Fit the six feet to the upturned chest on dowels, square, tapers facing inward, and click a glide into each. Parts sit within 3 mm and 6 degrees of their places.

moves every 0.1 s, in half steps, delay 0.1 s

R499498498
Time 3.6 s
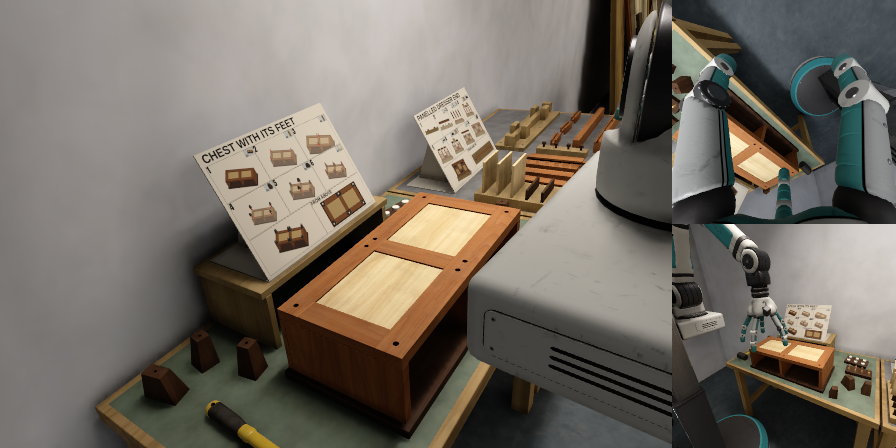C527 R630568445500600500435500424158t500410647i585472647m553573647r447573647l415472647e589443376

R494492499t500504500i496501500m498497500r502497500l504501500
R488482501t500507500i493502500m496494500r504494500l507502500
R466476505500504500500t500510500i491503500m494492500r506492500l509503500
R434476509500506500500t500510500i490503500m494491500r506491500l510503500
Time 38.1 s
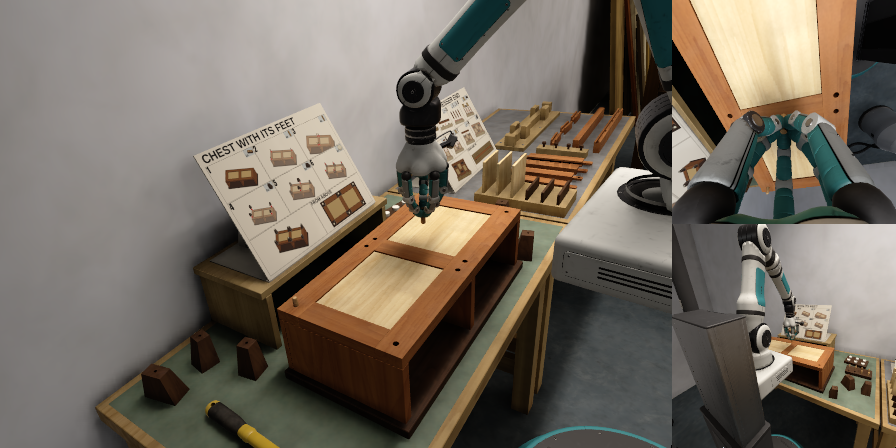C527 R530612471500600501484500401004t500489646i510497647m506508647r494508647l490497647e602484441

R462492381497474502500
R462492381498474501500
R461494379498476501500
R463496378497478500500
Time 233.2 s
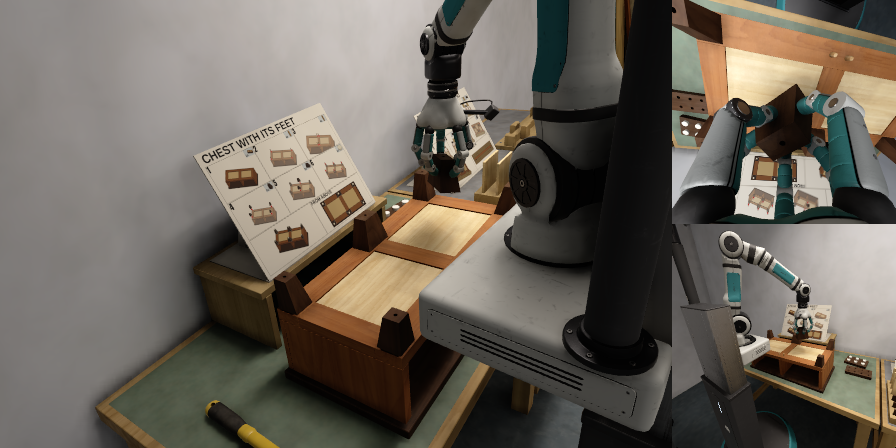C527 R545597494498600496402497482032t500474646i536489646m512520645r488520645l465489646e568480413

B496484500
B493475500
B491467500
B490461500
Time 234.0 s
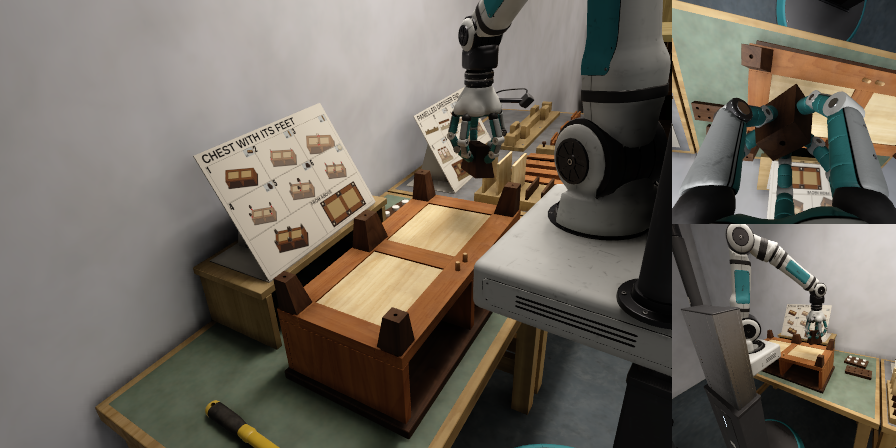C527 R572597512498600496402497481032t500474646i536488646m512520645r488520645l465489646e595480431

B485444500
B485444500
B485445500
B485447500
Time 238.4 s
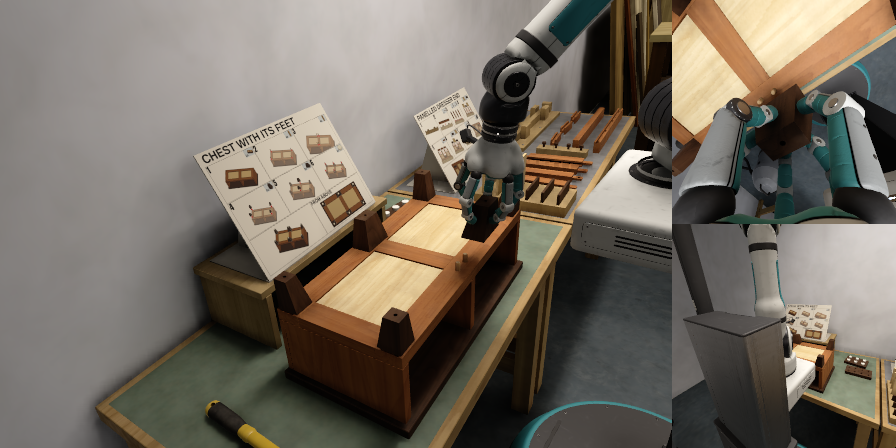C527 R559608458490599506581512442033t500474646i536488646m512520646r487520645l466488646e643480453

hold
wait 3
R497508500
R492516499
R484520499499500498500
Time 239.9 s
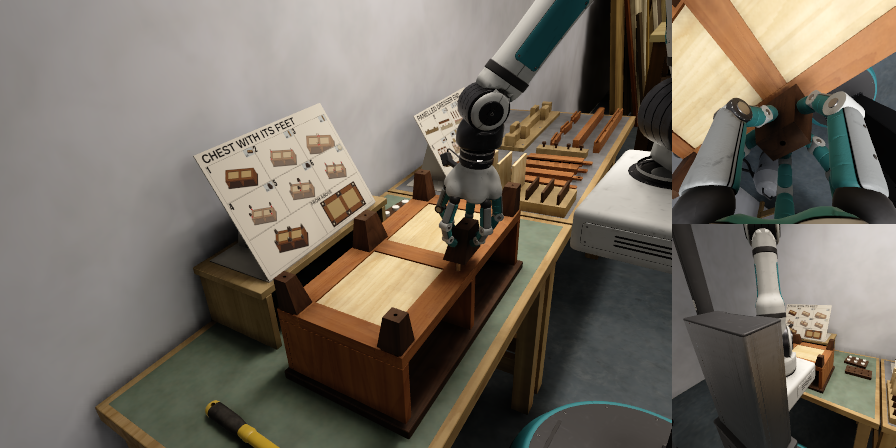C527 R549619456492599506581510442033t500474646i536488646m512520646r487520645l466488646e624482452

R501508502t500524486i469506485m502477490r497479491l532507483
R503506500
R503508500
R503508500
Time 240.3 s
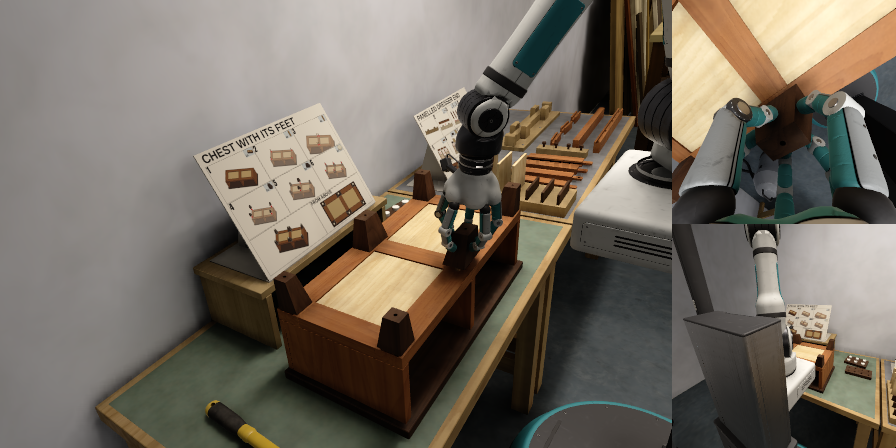C527 R549621456491599506581510442033t500474646i535488646m512520646r487520645l466488646e622482452

R501506502
hold
R501504502l531506484
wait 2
R501514502t500532478i465508481m499473486r500475488l536509478
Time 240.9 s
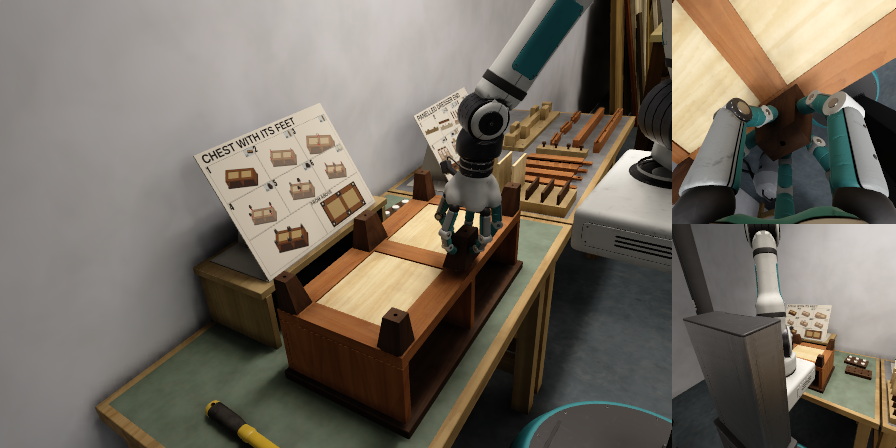C527 R549622456491599506581510442033t500474646i535488646m512520646r487520645l466488646e621482452

R501524502t500538471i456511472m492466478r507468480l544512469
R501530502t500537473i455511471m492465477r508466479l545512468
R503536500t500532478i457514472m478466467r522467469l542514472
R504540502
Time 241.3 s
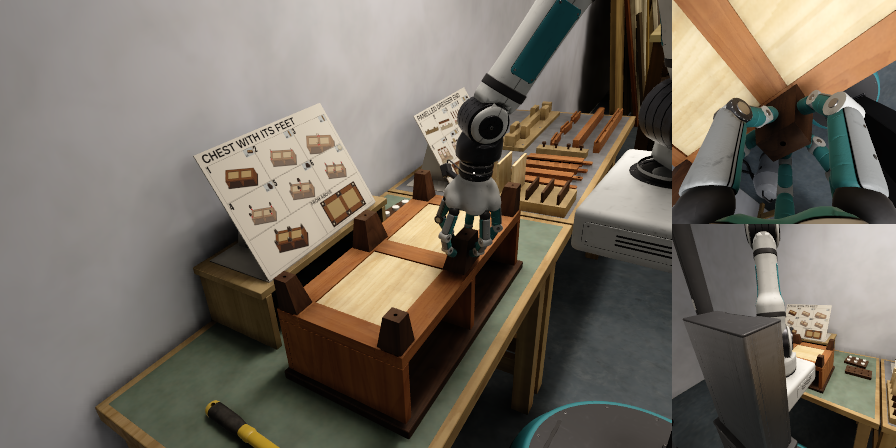C527 R549624456491599506581511442032t500475646i536489646m512520645r488520645l466489645e618483452

R504542502l542514473
R504542502t500531479m482465469r517466471l542512473
R506540501
R506538501
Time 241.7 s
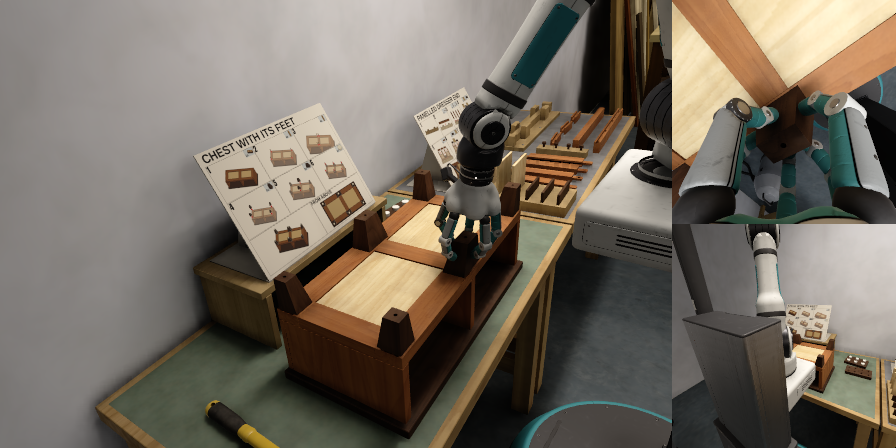C527 R549626456490599507580512442030t500476645i536490645m506522644r494522643l465490645e617483452

R506532501
R506520501
R506508501
R504500499
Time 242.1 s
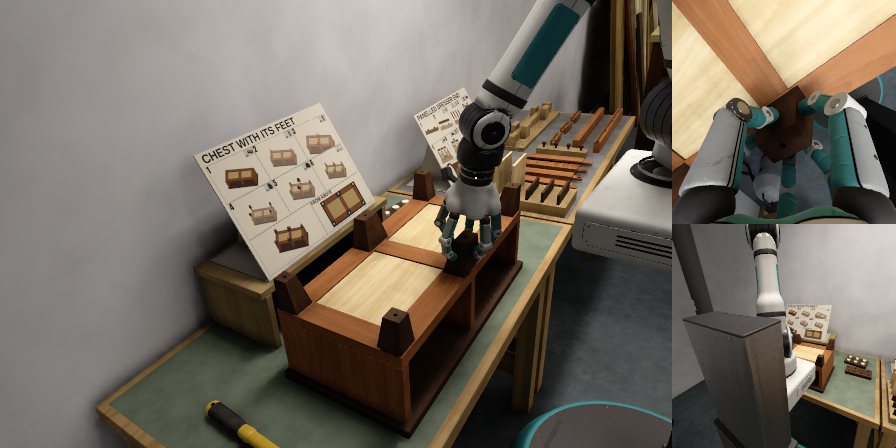C527 R549626456490599507581512442030t500476645i536491645m506522644r494522643l465490645e618483452

R504494499
hold
R504494499
hold
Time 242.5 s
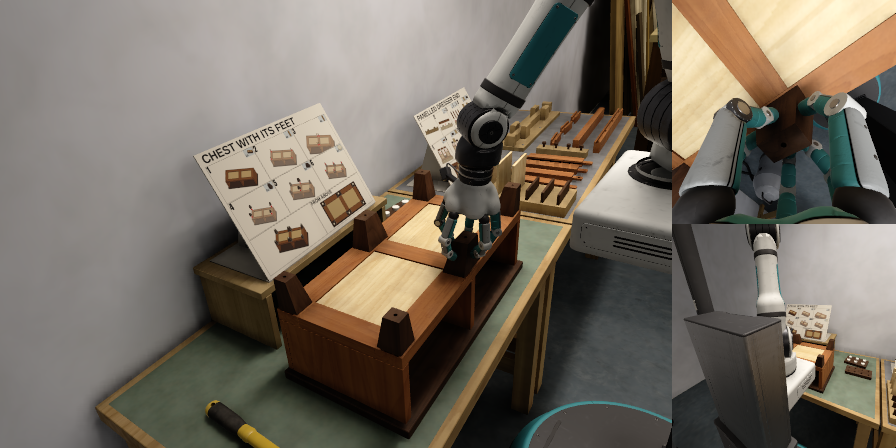C527 R549625456491599506581511442030t500476645i536491645m506522644r494522644l466490645e618483452

hold
R504494499499500498500t500517492i476507490m490480488r509481488l524507490
Rt500499500i499500500m500499500r500499500l501500500
Ri501500500m500501500r500501500l499500500
Rm500501500r500501500
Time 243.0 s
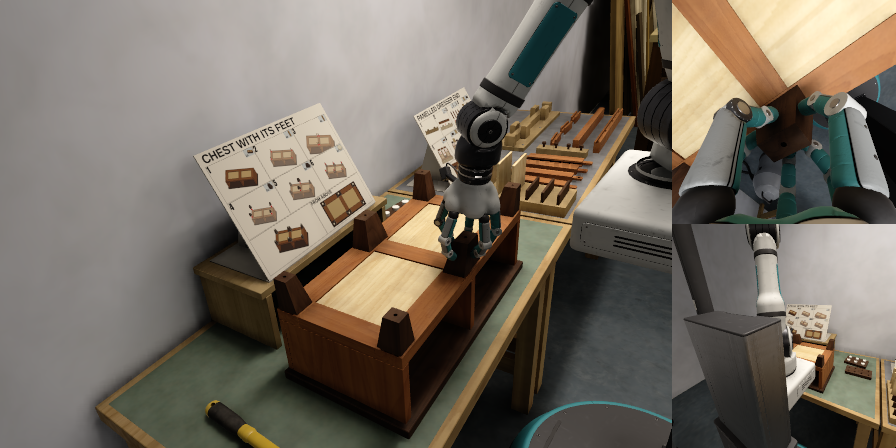C527 R549625456492599506581510442034t500473646i538490646m507523645r493523644l464489646e618483452

Rt500500499m500501499r500501499
Ri500500499m501501499r500501499l500500499
Rt500496499i504498500m503504500r497504500l496498500
Rt500488500i509495501m511509502r489509502l491496501
Rt500486500m513508502r487508502l491496501
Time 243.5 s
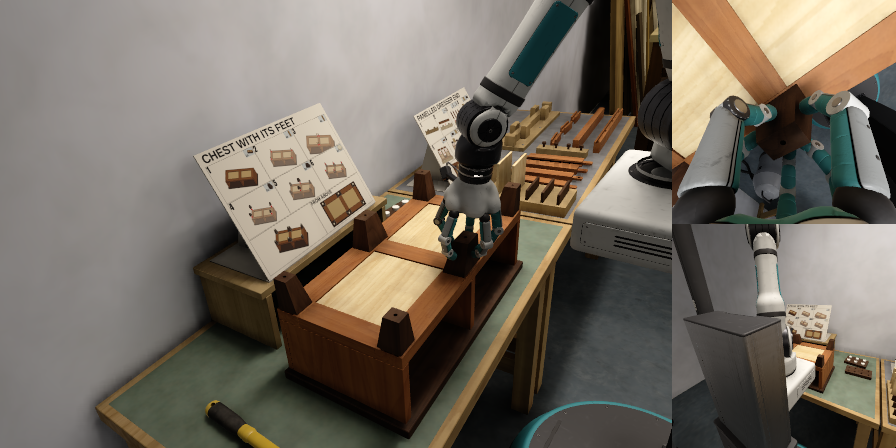C527 R549625456492600506581510442039t500471645i539489645m509525644r491525644l462489645e618483452

Rt500491501i505497501m512506502r488506502l495497501
Rt500497501i501499500l499499500
Ri498500500m504501500r496501501l502500500
Rm502501500
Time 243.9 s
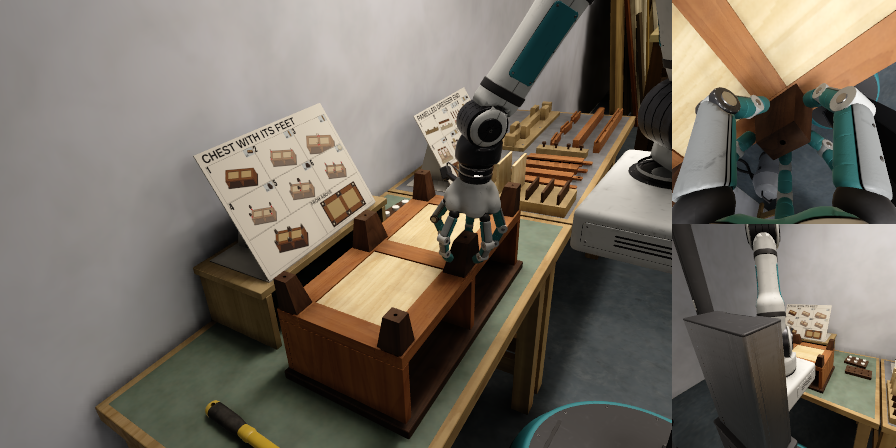C527 R549625456492600506581510442063t500460646i544486646m522532646r477532646l456486646e618483452

Ri497501500l503501500
Ri497501500l503501500
Ri497501500l503501500
Ri497501500l503501500
Ri497501500l503501500
R501492502i497501500
R501478502
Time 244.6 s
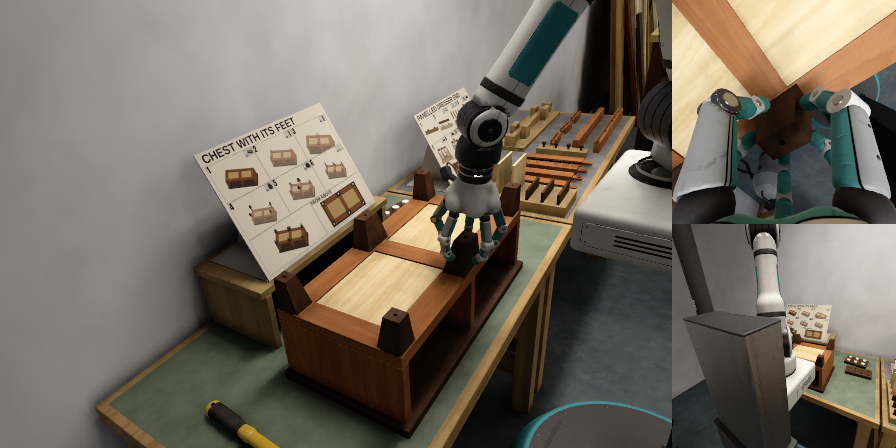C527 R549625456492600506581510442063t500460646i540487646m523532646r477532647l461487646e619483452

R502464503t500503500m499497500r502497500l502500500
R503452508t500506500i495501500m497495500r504494500l505501500
R498448527500504500500t500509500i492502500m495492500r506492500l508502500
R492454556500506500500t500510500i490503500m494492500r503496500l510503500
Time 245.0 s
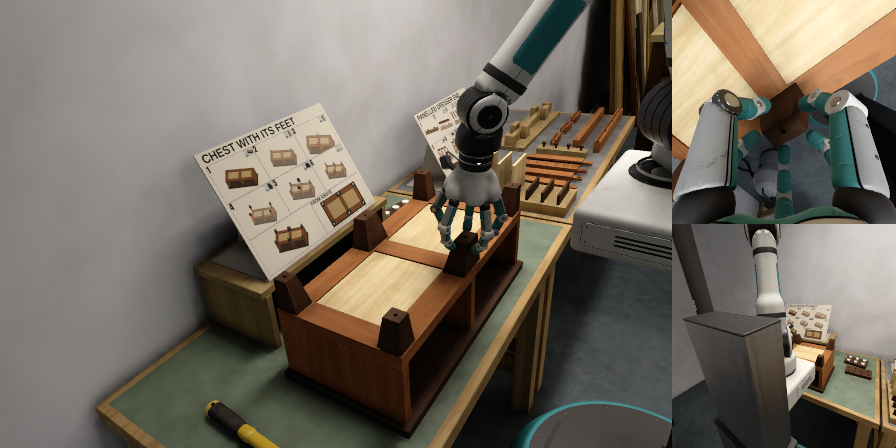C527 R549616457492599506581510442056t500464646i537488646m521530646r479529647l464488646e627481453

R488464584497510500500t500504500i491503500m498496500r503496500l509503500
R484472605497514500500t500504500i496502500m498496500r502497500l504502500
R482476616499516498500t500501500i500501500m500499500r501499500l500501500
R483480620499518498500t500506498i494502497m495494497r505494497l506502497
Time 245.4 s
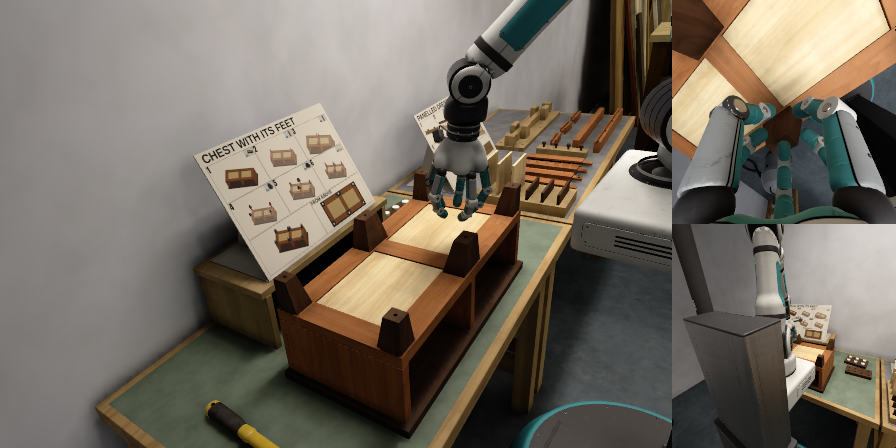C527 R546609476492600504575509435042t500471646i528491646m517524646r483524647l473491646e626481457

R482484622499520498500t500501500i499500500m499500500r501499500l501500500
R482486622499522498500t500502499i496501499m498497499r503496498l504501499
R482488622499522498500t500506498i491503497m495493497r506492496l509503497
R483490620500522500500t500499501i502499501m501501501r499501501l498499501
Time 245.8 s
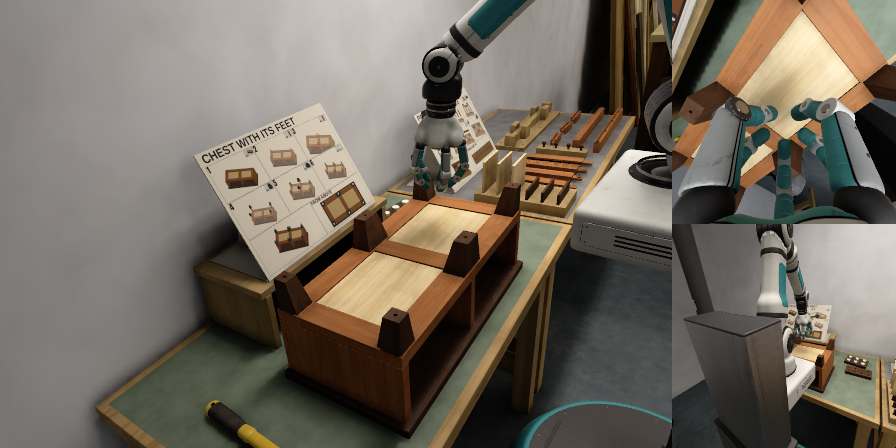C527 R541605503494600503564506424036t500474646i525492645m515521645r485521645l475492645e618484465

R483490620500524500500i502499502l497499502
R483490620499526498500
R483496620499526498500
R483502620499524498500t500499500
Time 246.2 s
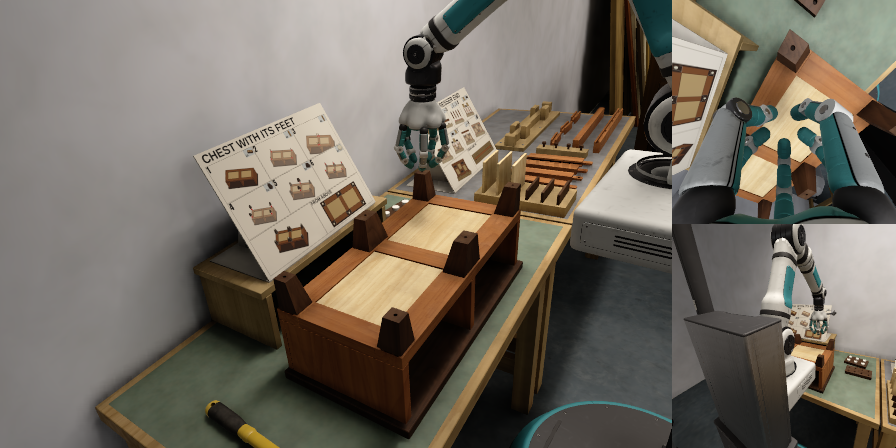C527 R537604530496600502549504413037t500473647i526491647m516522646r484522646l474492647e609490478

R484508618499524498500
R484518618500524500500
R484532615500524500500
R485544609499524498500
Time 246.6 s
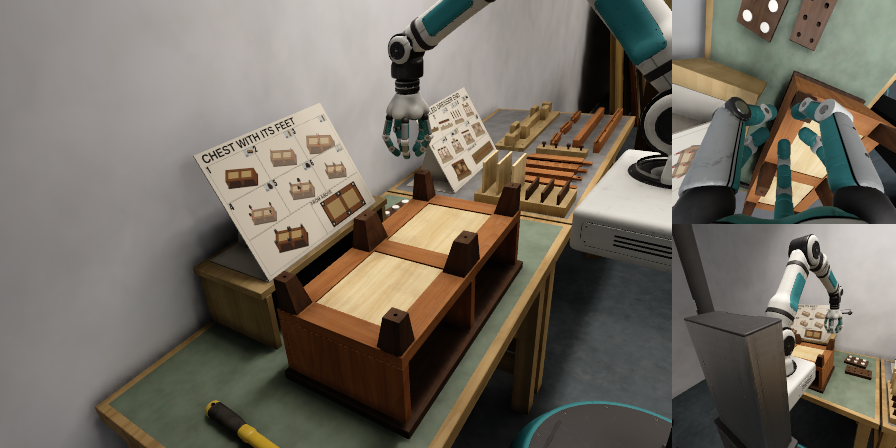C527 R533607556497600501532502405039t500472647i526491647m516522646r484522647l474491647e600502494

R486558598500522497500
R488574587502520499500
R489588571500518500500
R492600559500518500500
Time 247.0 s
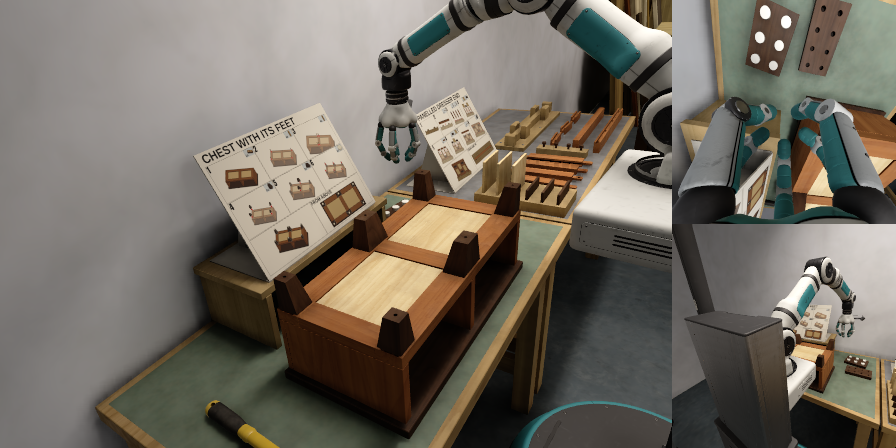C527 R529621577499600500516500401039t500472647i526491647m516522646r484522647l474491647e592521509

R494608542502516499500
R496610528503514500500
R498602517501512502500
R499584508
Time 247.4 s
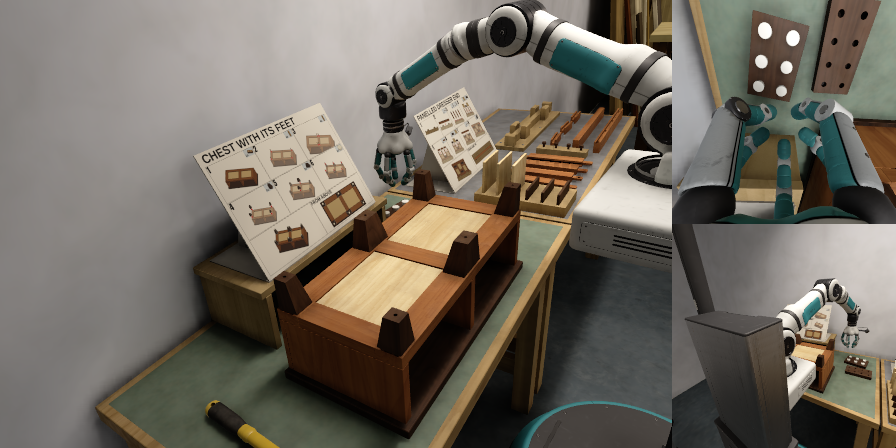C527 R528648587500600499504499400039t500472647i526491647m516522646r484522647l474491647e587540517

R501564502500502500500
R502548499
R500536497
R500522497501500502500
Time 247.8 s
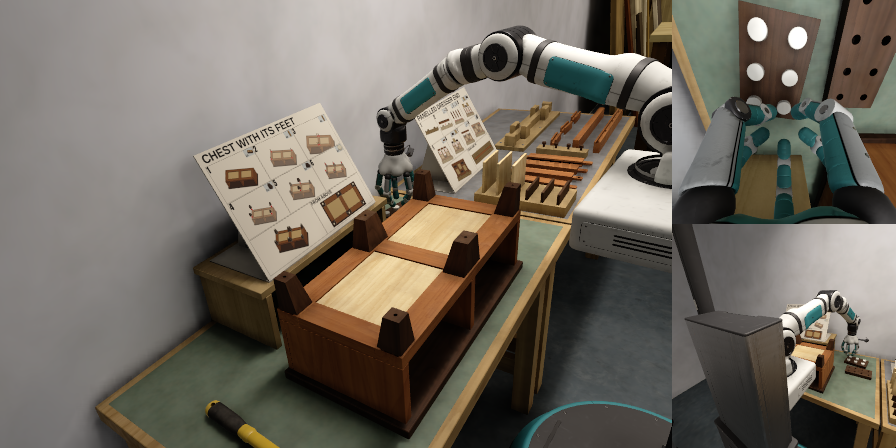C527 R528660587501600499503499400039t500472647i526491647m516522646r484522647l474491647e586549519

R500510500
hold
hold
hold
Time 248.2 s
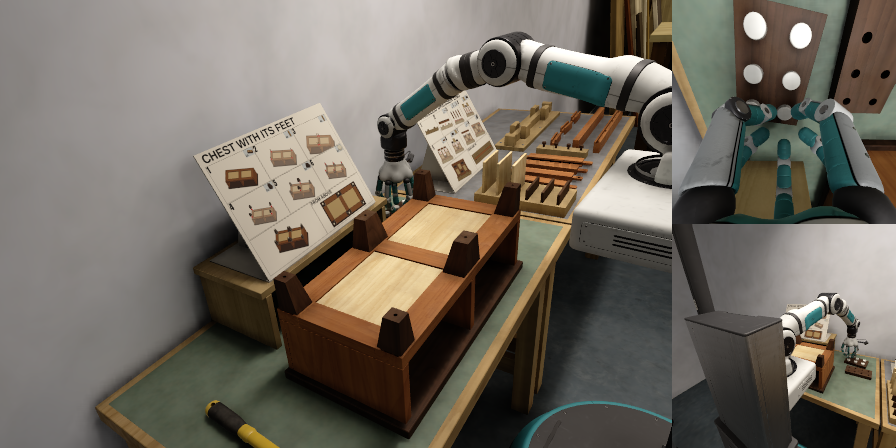C527 R528661587500600500502500400039t500472647i526491647m516522646r484522647l474491647e586550519

hold
hold
R502496496
hold
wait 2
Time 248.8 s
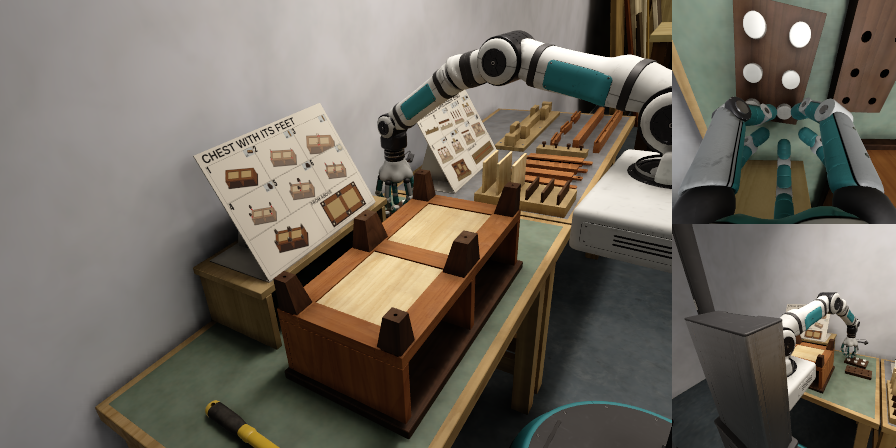C527 R528661587500600500503500400039t500472647i526491647m516522646r484522647l474491647e586549519

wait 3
R503514500
R503530500
R503536500500502500500
R503532500t500502500i498501500m499499500r501499500l502501500
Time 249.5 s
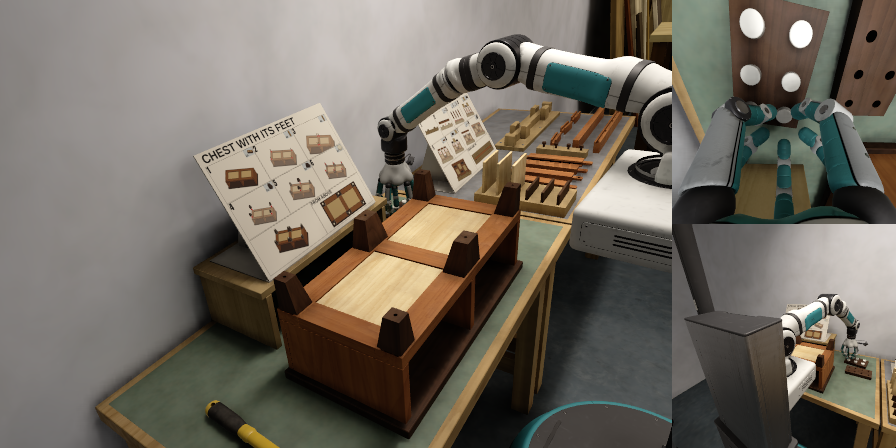C527 R528667587500600499502499400039t500472647i526491647m516522646r484522647l474491647e585553519

R504526499t500505500i495502500m497497500r503496500l505502500
R502516499i495502500
R502508499t500505500i494502500m497496500r503496500l505502500
Rt500505500i495501500m498496500r503496500l505501500
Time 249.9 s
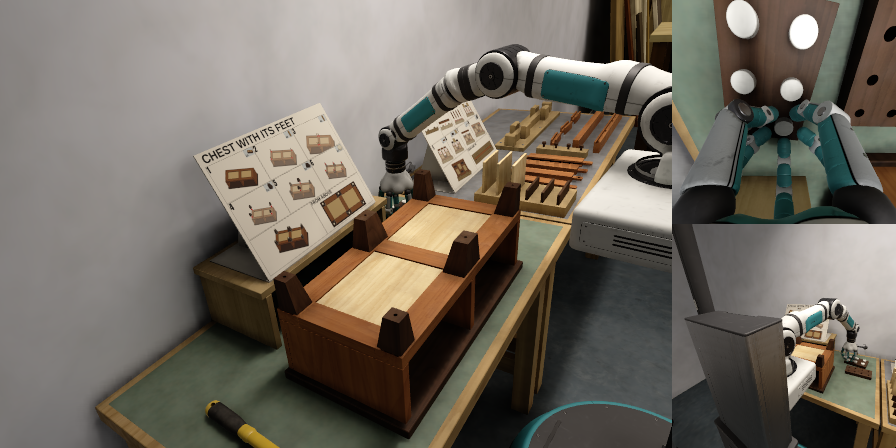C527 R528670587500600500502500400031t500477647i522493647m514520646r486519647l478493647e585556520

Rt500505500i495501500m498496500r503496500l505501500
Rt500505500i495501500m497496500r503496500l505501500
Rt500505500i495501500m497496500r503496500l505502500
Rt500505500i494502500m497496500r503495500l506502500
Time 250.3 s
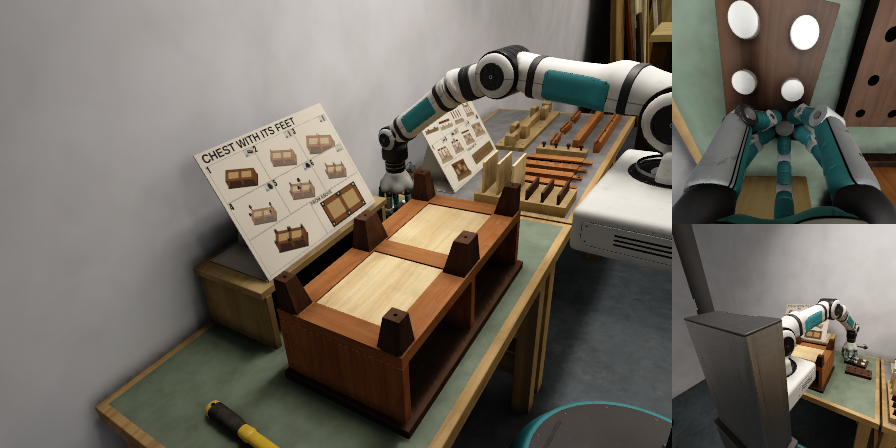C527 R528670587500600500502500400021t500483647i519495648m511515647r489515647l482495647e585556520

Rt500500499i493502499m500500499r500499499l507502499
Rt500499499i492502499m500500499l508501499
Rt500504498i494501497m497496498r503495497l506501497
Rt500507498i492502495m495493497r505493496l508501495
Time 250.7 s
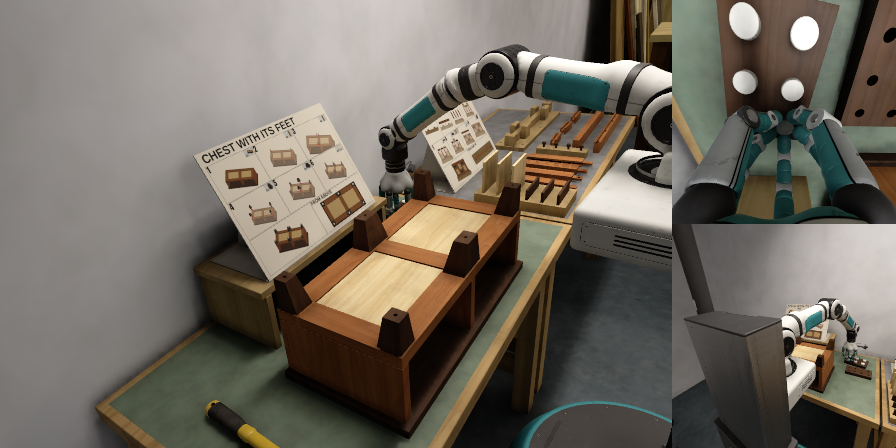C527 R528670587500600500502500400021t500482647i517495649m511516647r489515647l484496649e585556520

Rr505493497
R502500496t500505498m496494497l507501496
R502494496i493501497
R500484497
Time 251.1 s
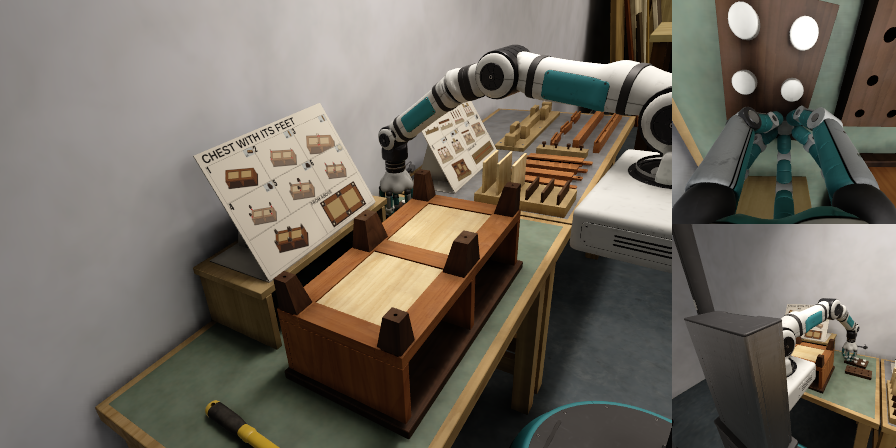C527 R528670587500600500502500400018t500484647i517495647m511515647r490514647l484496647e585556520

R502476499l506502497
R502474499
R503476500
R502484499
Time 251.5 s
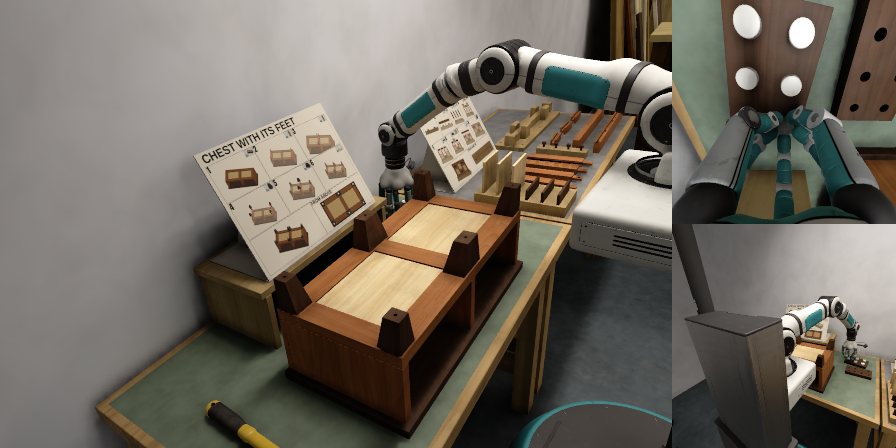C527 R528665587500600500502500400018t500484647i517495648m511515647r490514647l484496647e585552519

hold
R502498499
hold
R502496499
R503484498500498500500
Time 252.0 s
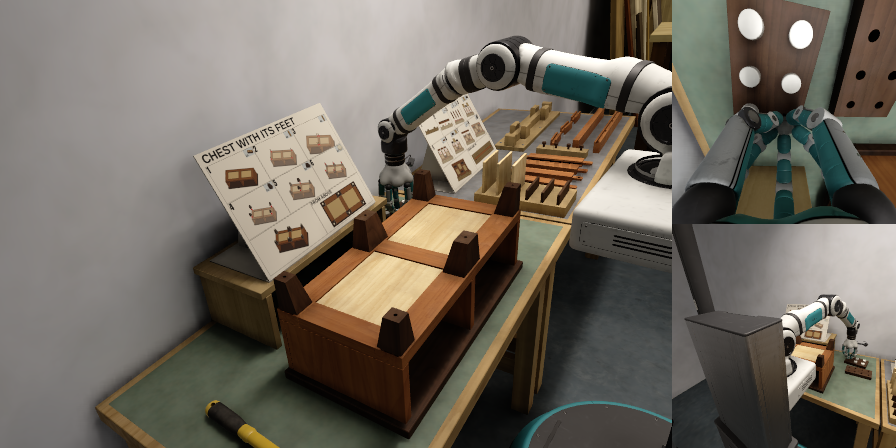C527 R528665587500600500502500400018t500484647i517495648m511515647r490514647l484496647e585552519

R502466496500496500500
R501436494500494500500
R500410487500492500500t500506497i494502497m495494496r504493496l506501497
R498390474500488500500
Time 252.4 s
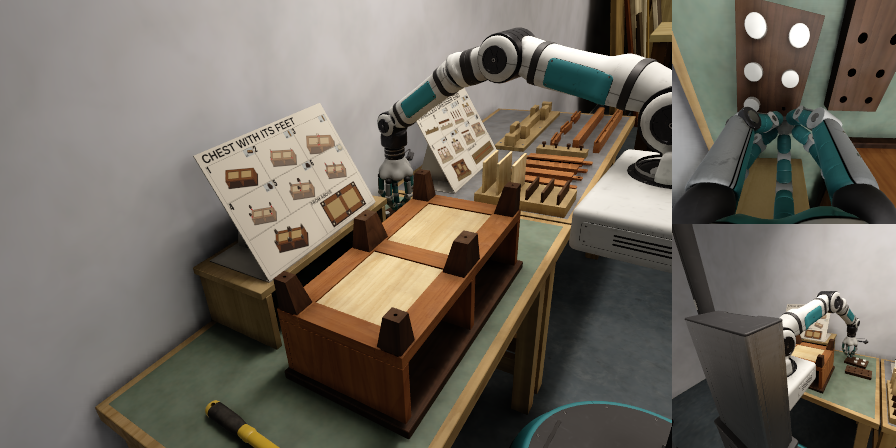C527 R528652586500600500506500400018t500484647i517495648m511515647r490514647l484496647e587541517

R497384460500486500500
R497390442500484500500
R496398428500484500500
R492410413499482498500
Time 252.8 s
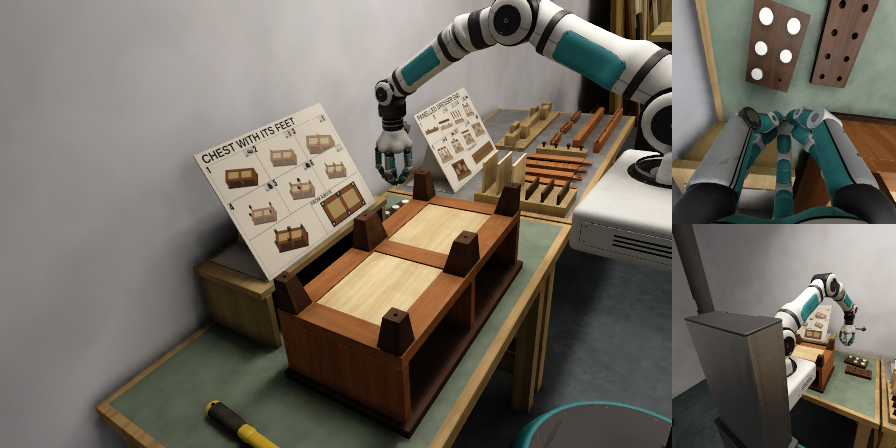C527 R527631576500600500516501401018t500484647i517495648m511514647r490514647l484495647e590520507

R491422402499480498500
R490436394499480498500
R491446389497480500500
R489456383498478501500
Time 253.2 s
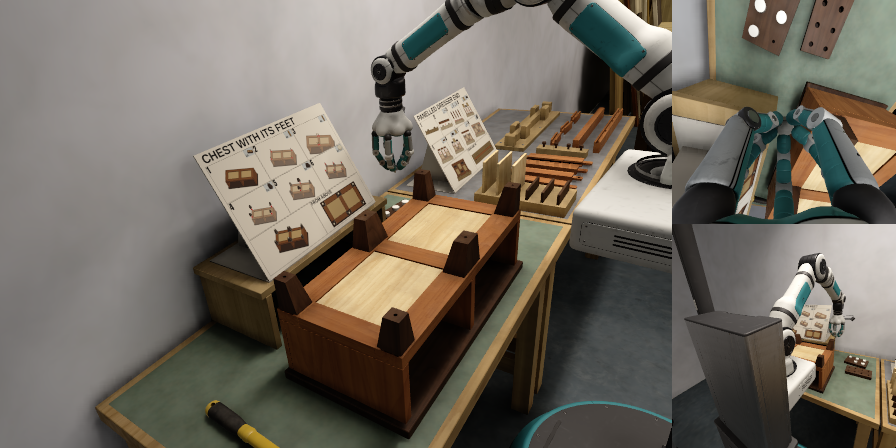C527 R524615554500600501531500405018t500484647i517495648m510514647r490514647l484495647e594505492

R490464380498476501500
R490474377499476498500
R490480377499478498500
R490482377497476500500
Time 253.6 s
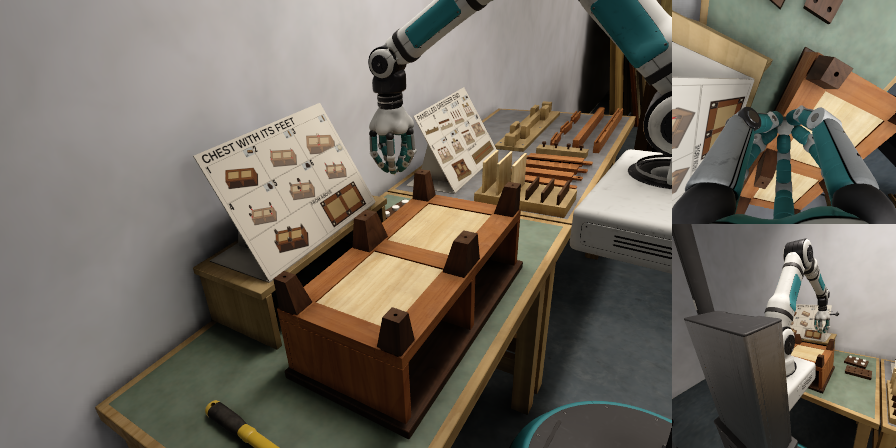C527 R522608527500600501547500412018t500484647i517495648m510514647r490514647l484495647e598495478

R490482377498476501500
R490484377498476501500
R490484377497476500500
R488484378499478498500
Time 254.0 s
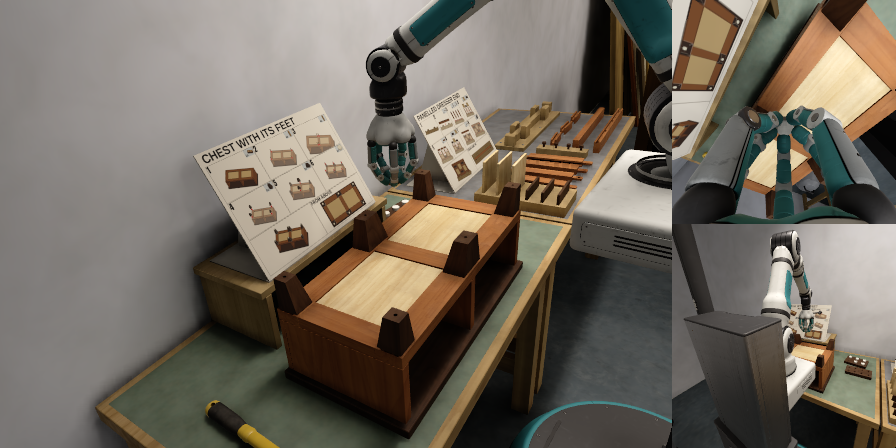C527 R519604496500600500564500423018t500484647i517495648m510514647r490514647l484495647e602490467

R488484378500478500500
R490484377498476501500
R490484377498478501500
R490484377498480501500
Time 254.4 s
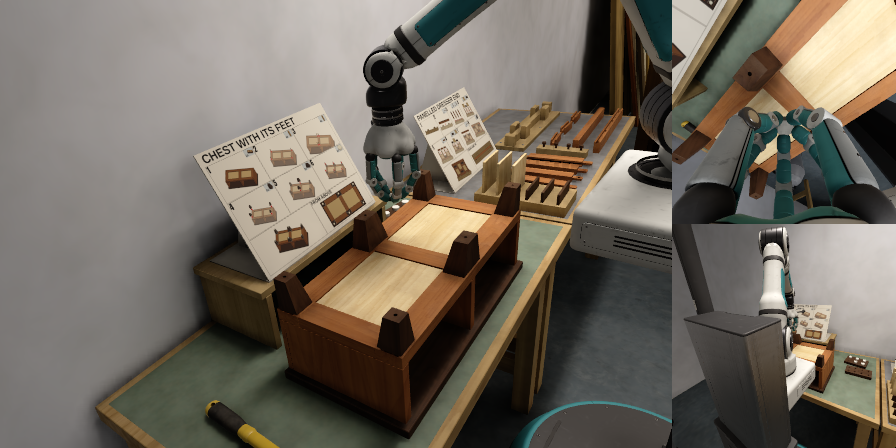C527 R516601472500600501575500434018t500484647i517495648m510514647r490514647l484495647e604488457

R490486377497480500500
R490486377497480500500
R490486377498480501500
R490488377498482501500
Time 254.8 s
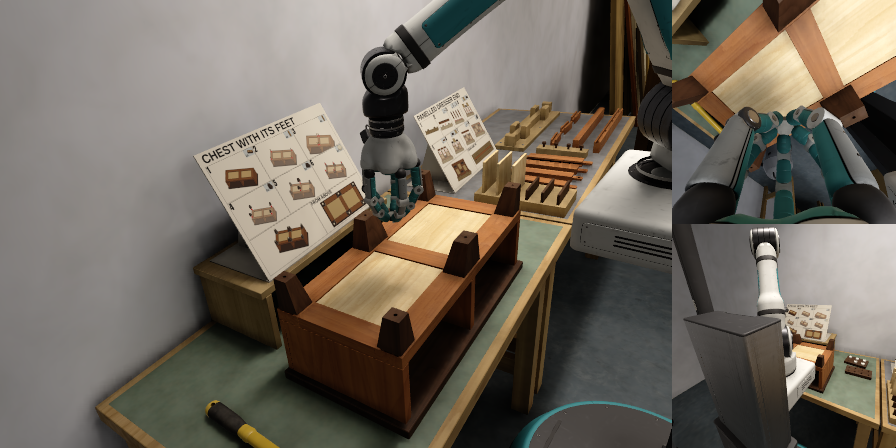C527 R513599445500600500584500447018t500484647i517495648m510514647r490514647l484495647e603489449

R490492377499484498500
R490496377499486498500
R491500382498488501500
R493506395498490501500
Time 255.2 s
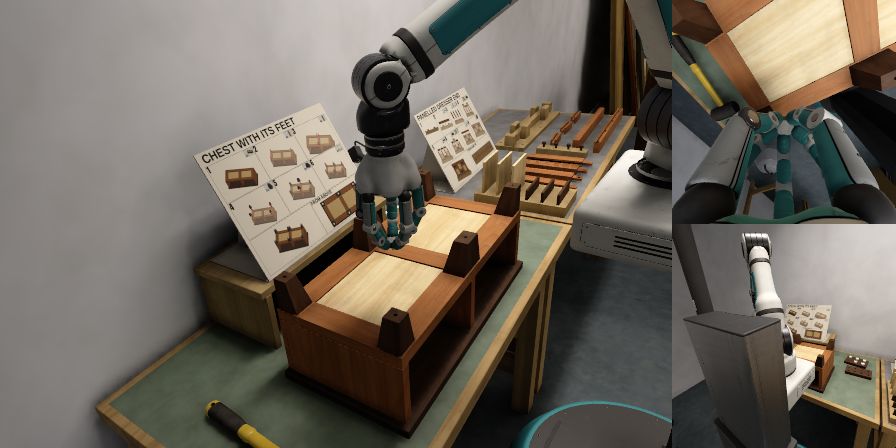C527 R510598417501600501590500457018t500484647i517495648m510514647r490514647l484495647e599492440

R494514416498492501500
R497524447
R499530473
R501526492
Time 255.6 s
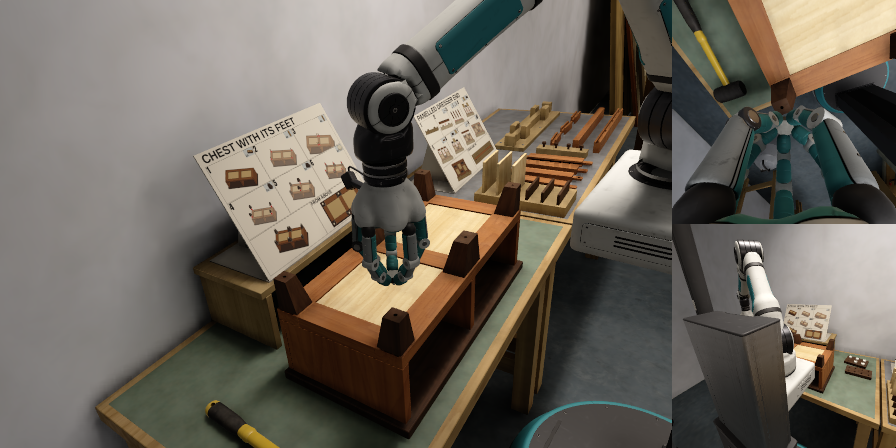C527 R509602401500600501592500461018t500484647i517495648m510514647r490514647l484495647e595495434

R503520500
R501512502
R501506502
R503502500
